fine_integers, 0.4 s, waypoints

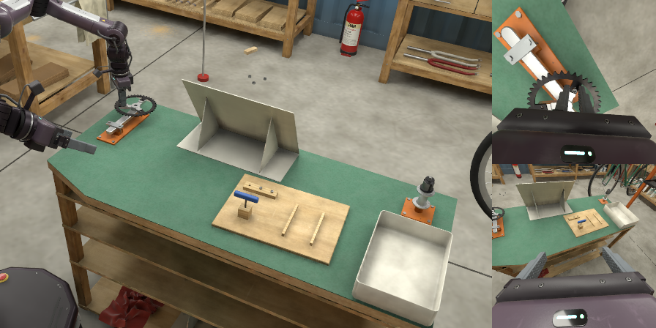R 451 -210 1261, 66 45 -60, 67 -72 20, 110. L 392 547 911, 0 1 -100, -45 89 0, 17. Base. Camera 791 -1212 1992, 5 79 -61, 100 0 7
45077,-21037,126071,-24372,-11076,-13293,11000,39184,54677,91069,-7225,30566,81,1684,0,0,0

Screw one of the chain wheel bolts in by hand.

45093,-21031,126068,-24369,-11077,-13306,11000,39171,54723,91089,-18004,25755,-8,1684,-4,2,2
